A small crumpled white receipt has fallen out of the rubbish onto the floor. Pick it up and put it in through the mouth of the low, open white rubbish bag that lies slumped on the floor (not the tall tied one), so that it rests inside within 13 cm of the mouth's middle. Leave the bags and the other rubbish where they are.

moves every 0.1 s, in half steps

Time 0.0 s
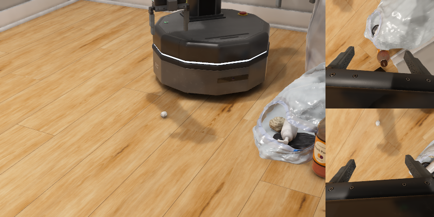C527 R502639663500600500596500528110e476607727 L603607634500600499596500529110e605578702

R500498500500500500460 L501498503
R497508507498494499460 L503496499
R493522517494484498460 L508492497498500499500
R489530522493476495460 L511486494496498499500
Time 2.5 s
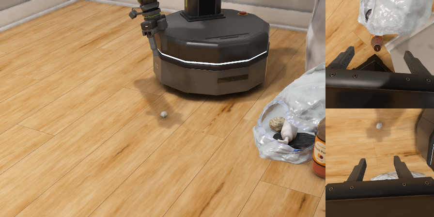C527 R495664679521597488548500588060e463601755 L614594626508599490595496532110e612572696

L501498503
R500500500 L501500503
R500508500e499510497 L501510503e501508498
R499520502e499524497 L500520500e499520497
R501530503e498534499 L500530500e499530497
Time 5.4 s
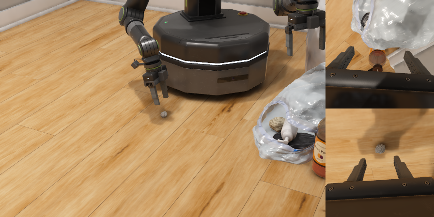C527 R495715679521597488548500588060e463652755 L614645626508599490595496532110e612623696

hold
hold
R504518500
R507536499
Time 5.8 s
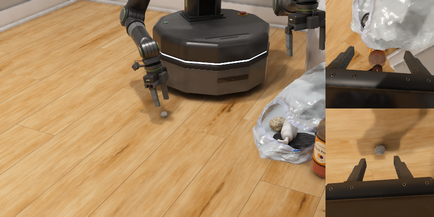C527 R495718679521597488548500588060e464653755 L614645626508599490595496532110e612623696

R508544497
R508546497
R507542499
R507534499
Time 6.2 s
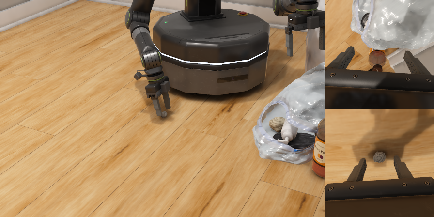C527 R497728678521597488548500588060e469655754 L614645626508599490595496532110e612623697

R505526498
R503518499
R500510500
hold
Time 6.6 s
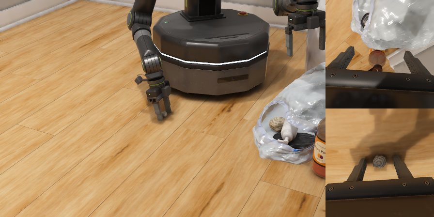C527 R497732678521597488548500588060e471656753 L614645626508599490595496532110e612623697

hold
hold
R500498500500500500460
R500498500500500500460
R500498500500500500460
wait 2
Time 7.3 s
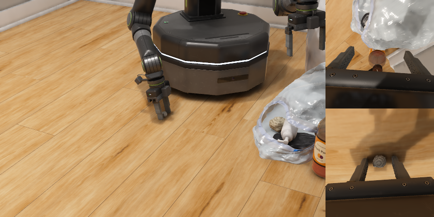C527 R497731678521597488548500588045e471656753 L614645626508599490595496532110e612623697

R500498500500500500464
hold
hold
hold
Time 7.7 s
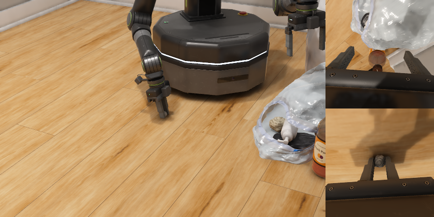C527 R497731678521597488548500588022e471656753 L614645626508599490595496532110e612623697

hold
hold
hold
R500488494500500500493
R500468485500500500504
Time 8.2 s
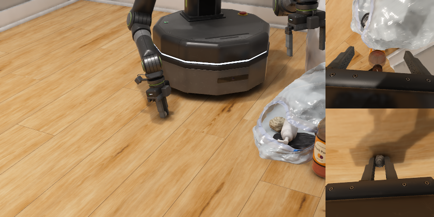C527 R497730678522597488548500588020e471656752 L614645626508599490595496532110e612623697

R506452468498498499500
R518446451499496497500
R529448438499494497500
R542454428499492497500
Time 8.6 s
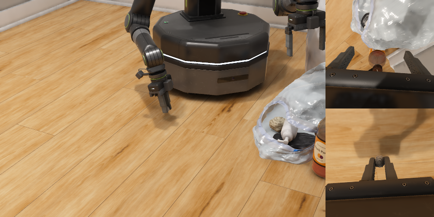C527 R501720668523597488546500589019e470656744 L614645626508599490595496532110e612623697

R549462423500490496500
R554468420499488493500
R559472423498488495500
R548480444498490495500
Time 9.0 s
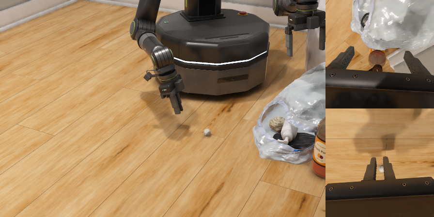C527 R513713650528595490538499593014e477658726 L614645626508599490595496532110e612623697

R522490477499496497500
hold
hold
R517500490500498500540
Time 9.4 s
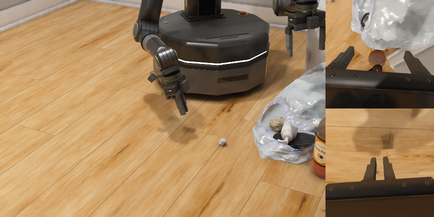C527 R516712647529595490536499593014e479658723 L614645626508599490595496532110e612623697

R536504476499496502540
R552506463500494504540
R563508456500492504540
R574508450500490504540
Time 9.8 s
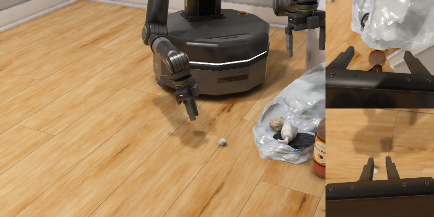C527 R526713640528596492532499595032e490658714 L614645626508599490595496532110e612623697

R579508448500490506527
R574508450500490506500
R560506457499492504500
R546504467499496502500
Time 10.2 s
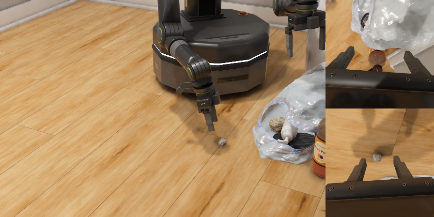C527 R542716629525597494524500597059e505654701 L614645626508599490595496532110e612623697

R535502477499498502500
R518500488
hold
hold
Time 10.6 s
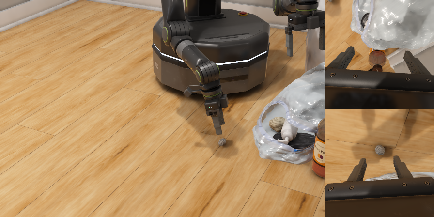C527 R547716626524597494524500597059e509651697 L614645626508599490595496532110e612623697

hold
R502514501
R506532500
R509540499
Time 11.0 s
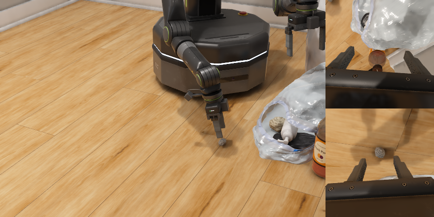C527 R548721626524597494524500597059e510651696 L614645626508599490595496532110e612623697

R509542499
R507538499
R506530500
R504522500
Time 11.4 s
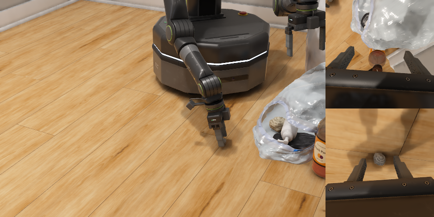C527 R550729625524597494524500597059e513648692 L614645626508599490595496532110e612623697

R503516499
R502508501
hold
hold
hold
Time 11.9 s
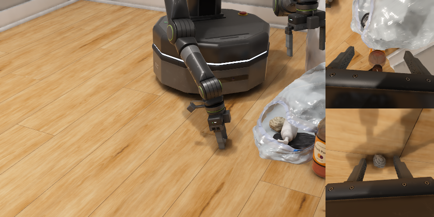C527 R550731625524597494524500597059e514647691 L614645626508599490595496532110e612623697

R497498501500500500460
R498498499500500500460
R500498500500500500460
R500496500500500500463
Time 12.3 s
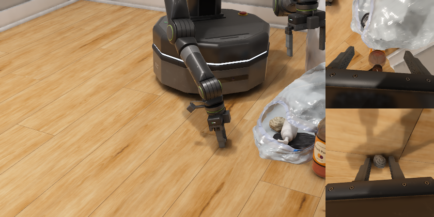C527 R550731625524597494524500597031e514647691 L614645626508599490595496532110e612623697

hold
R499498502
hold
hold
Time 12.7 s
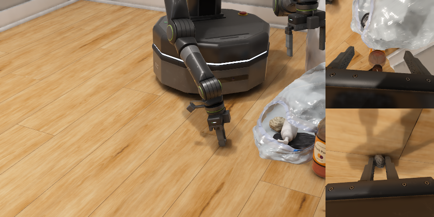C527 R550731625524597494524500597022e513647691 L614645626508599490595496532110e612623697

R502494501
R504476500
R510454502499498497500
R525434508498494495493
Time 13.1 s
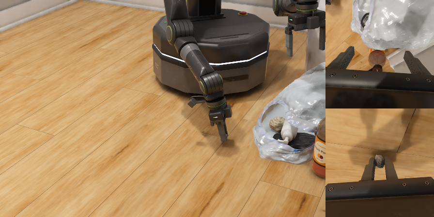C527 R552724626525597494522500597020e513649693 L614645626508599490595496532110e612623697

R540426514499492491504
R555424518499490487500
R569426521500486485500
R576432524500486485500
